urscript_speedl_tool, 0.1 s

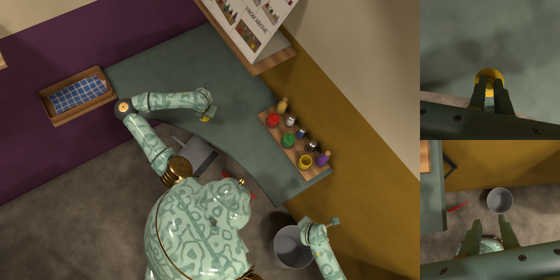R 436 1343 228, 28 93 24, 64 0 -77, 30. L 22 1366 735, 10 97 23, 91 1 -42, 14. Base. Camera 1451, 3 91 41, 100 -3 0

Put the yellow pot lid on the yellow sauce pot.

speedl(in_tool([0.000, 0.000, 0.000, 0.00, 0.00, 0.00]), a=5) # right
rq_move(187) # right
speedl(in_tool([0.010, 0.168, -0.021, -0.11, -0.07, 0.23]), a=5) # left
rq_move(255) # left
set_base([0.000, 0.000, 0.00])
